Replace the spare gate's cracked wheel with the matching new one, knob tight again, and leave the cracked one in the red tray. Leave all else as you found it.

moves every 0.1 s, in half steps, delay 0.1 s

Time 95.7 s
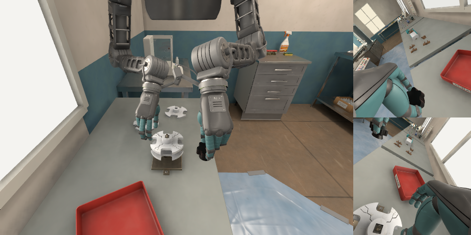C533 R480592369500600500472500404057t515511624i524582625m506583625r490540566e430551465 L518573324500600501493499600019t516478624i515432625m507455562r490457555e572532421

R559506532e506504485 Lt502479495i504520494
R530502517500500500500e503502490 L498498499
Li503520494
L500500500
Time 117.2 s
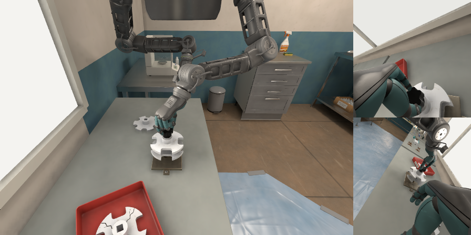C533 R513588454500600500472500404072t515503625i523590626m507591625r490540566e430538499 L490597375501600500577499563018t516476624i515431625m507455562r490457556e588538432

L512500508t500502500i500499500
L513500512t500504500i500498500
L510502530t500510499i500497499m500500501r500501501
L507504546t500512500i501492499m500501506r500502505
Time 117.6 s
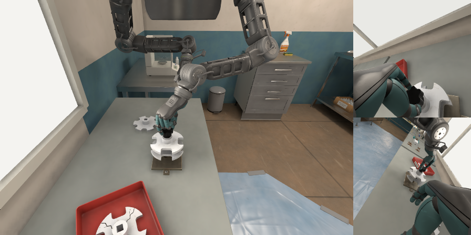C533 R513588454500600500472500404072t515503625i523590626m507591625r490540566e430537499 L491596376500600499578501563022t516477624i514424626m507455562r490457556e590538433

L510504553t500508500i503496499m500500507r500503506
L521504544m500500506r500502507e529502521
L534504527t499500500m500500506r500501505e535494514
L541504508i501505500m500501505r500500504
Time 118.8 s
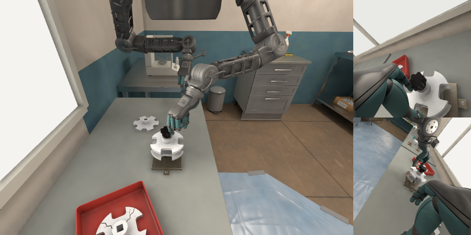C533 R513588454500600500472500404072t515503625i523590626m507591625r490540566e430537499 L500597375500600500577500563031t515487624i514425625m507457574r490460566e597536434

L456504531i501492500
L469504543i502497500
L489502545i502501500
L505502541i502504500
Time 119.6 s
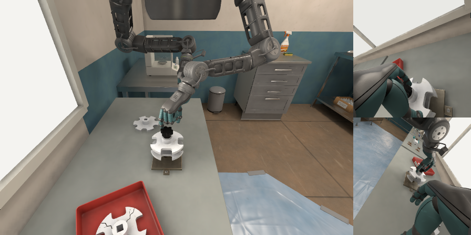C533 R513588454500600500472500404072t515503625i523590626m507591625r490540566e430537499 L495597386500600500578500563039t515487624i517410625m507457574r490460566e596539439

L538502457i499508500e518482482
L524502445i497502499
L501500448i497494500
L478500460i497490500
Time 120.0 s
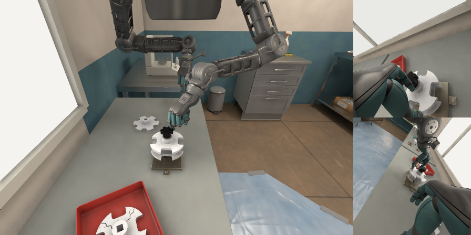C533 R513588454500600500472500404072t515503625i523590626m507591625r490540566e430537499 L502597381500600500578500563029t515487624i518429625m507457574r490460566e601536437

L462500481i497487501
L452500499i498486500
L452502521i500488500
L458502538
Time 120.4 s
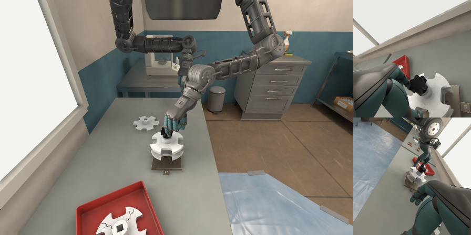C533 R513588453500600500472500404072t515503625i523590626m507591625r490540566e430537499 L497597375500600499577500564035t515487624i513418625m507457574r490460566e595537433

L479502544i502500500
L498500543i503503501
L517502536i503505501
L529502523i502507501
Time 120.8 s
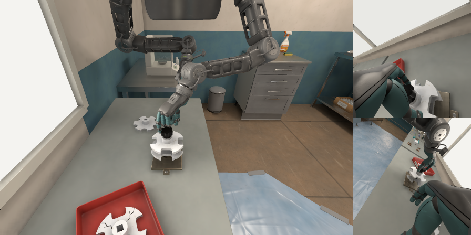C533 R513588454500600500472500404072t515503625i523590626m507591625r490540566e430537499 L492597383500600500577500563039t515487624i514409625m507457574r490460566e593539437

L538502505i501509501
L544502486i500511500
L542502464i499511500
L533502449i497506499
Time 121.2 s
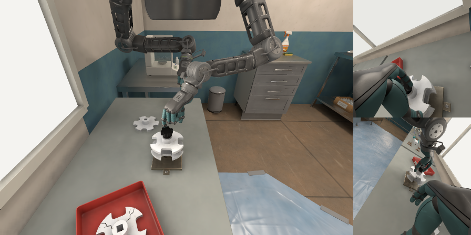C533 R513588454500600500472500404072t515503625i523590626m507591625r490540566e430537499 L497597386499600500578500562036t515487624i519416626m507457574r490460566e599538439

L510500445
L489500453i497492500e480490469
L467500472i497489501
L455500489i498487501
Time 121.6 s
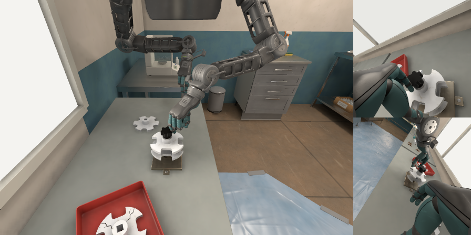C533 R513588454500600500472500404072t515503625i523590626m507591625r490540566e430537499 L501598377500600500578500563029t515487624i516429624m507457574r490460566e599536435

L451500511i499487500
L453502532i501491500
L469502543i502497500
L487500544i503502501
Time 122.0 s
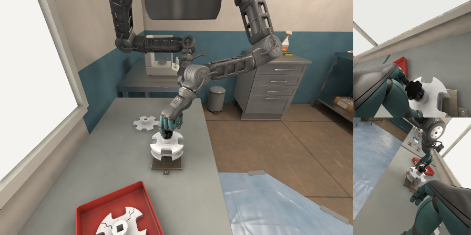C533 R513588453500600500472500404072t515503625i523590626m507591625r490540566e430537499 L493598378500600500577500564038t515487624i512411625m507457574r490460566e593538434

L507500540i502504501
L522502531i502507501
L536502513i502508500
L543502494i501510500
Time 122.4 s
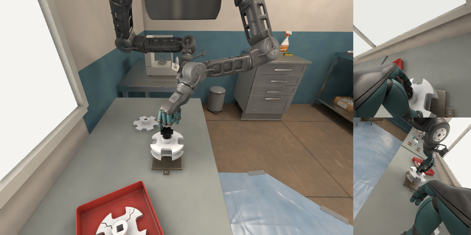C533 R513588454500600500472500404072t515503625i523590626m507591625r490540566e430537499 L494598386500600500577500563039t515487624i515409625m507457574r490460566e595539438

L543502473i499510500
L538500457i497508499
L520500445
L501496446i497494500
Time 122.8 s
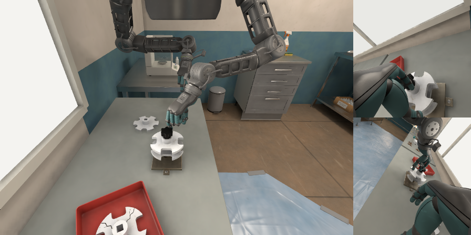C533 R513588454500600500472500404072t515503625i523590626m507591625r490540566e430537499 L501598384500600500578500562031t515487624i518426625m507457574r490460566e600537438

L500480465i497490501
L508466479i498488501
L511472491i498491500
Li501500500
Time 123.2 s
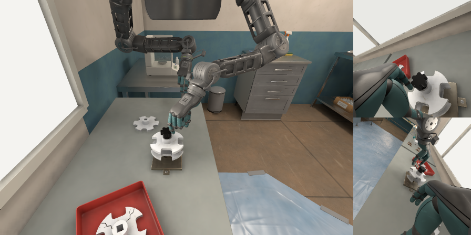C533 R513588454500600500472500404072t515503625i523590626m507591625r490540566e430537499 L503594376500600500578500563034t515487624i514419625m507457574r490460566e600535435

hold
hold
hold
Li500501500
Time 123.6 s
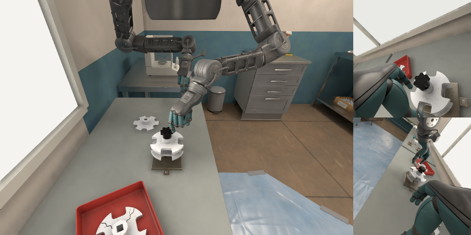C533 R513588454500600500472500404072t515503625i523590626m507591625r490540566e430537499 L503593376500600500577500563034t515487624i515419625m507457574r490460566e601534434

hold
L499500498
hold
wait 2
L487500500500470500500
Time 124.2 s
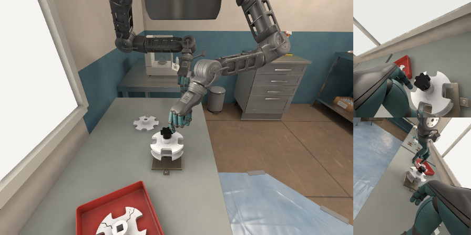C533 R513588454500600500472500404072t515503625i523590626m507591625r490540566e430537499 L503593375500600500577500563034t515487624i515420625m507457574r490460566e601534434

L473500500500440500500e449542531
L463500504501424502500e429550538
L466500501500422500500e417546536
L466502501500422500500e405538533
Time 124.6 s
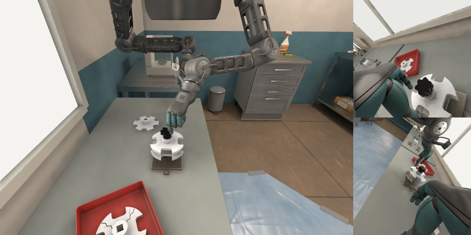C533 R513588454500600500472500404072t515503625i523590626m507591625r490540566e430537499 L498593375500600501552500586034t515487624i515420625m507457574r490460566e592541439

L465500500498424499500
L471502500499434498500
L477504502501448498500
L487516500500470500500
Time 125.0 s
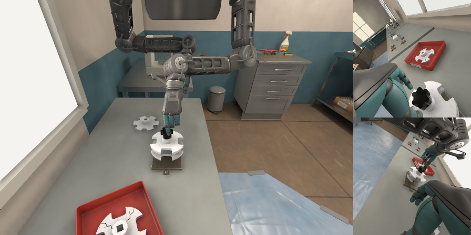C533 R513588454500600500472500404072t515503625i523590626m507591625r490540566e430537499 L492593375500600500502500600034t515487624i515420625m507457574r490460566e573547445

L494528500t500494500i500506500
L500528500t500488500i500512500
L500518500500500500500i500512500
L500508500t500490500i500509500
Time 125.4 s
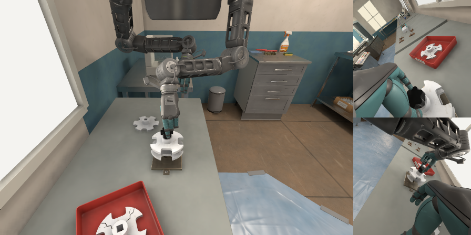C533 R513588454500600500472500404072t515503625i523590626m507591625r490540566e430537499 L490597375500600500488500599026t515482624i515425625m507457574r490460566e567548446

Lt501500500i500502499
Lt502486496i503518495m500500499r500500499
Lt503469489i505533487m500500497r500500497
L501504502t504458482i507543479
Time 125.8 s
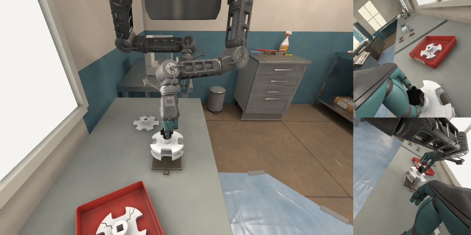C533 R513588454500600500472500404072t515503625i523590626m507591625r490540566e430537499 L490598375500600500488500599019t516476624i515429625m507457573r490460565e566548446

Lt504460482m500500497r500500497
L501502502501504498500t504459482i508543479m500500497r500500497
L501502502500522500500m500500497
L502502501500544500500m500500497r500500497e549494483
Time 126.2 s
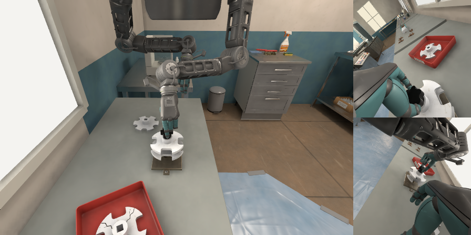C533 R513588454500600500472500404072t515503625i523590626m507591625r490540566e430537499 L490598375500600500491500600017t515474623i515429625m507457569r490459561e566548446

L502502501500560500500
L500502500500566500500m500500497r500499497
L500500500500570500500
L500500500500572500500m500500497r500499498e558468457
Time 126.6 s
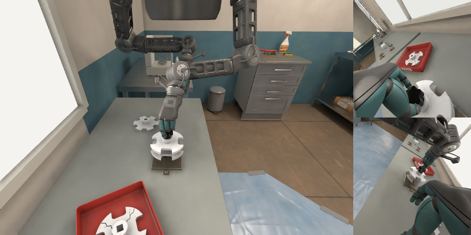C533 R513588454500600500472500404072t515503625i523590626m507591625r490540566e430538499 L490598375500600500532500595017t515474623i515429625m507456566r490459558e577546442

L499500502500572500500
L498500501499568502500
L498500501501556502500m500499499r500499499
L498498501502542501500
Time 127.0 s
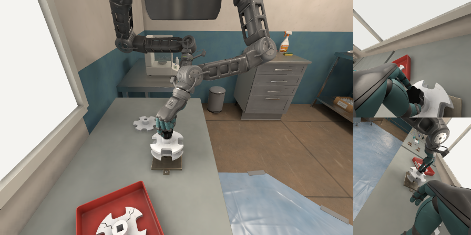C533 R513588454500600500472500404072t515503625i523590626m507591625r490540566e430537499 L490598375500600499573500568017t517474624i515429625m507456564r490458557e588539433

L498498501500536500500
L497498503499532502500
L495498503501524502500t499460482m500499500
L494498505502518501500
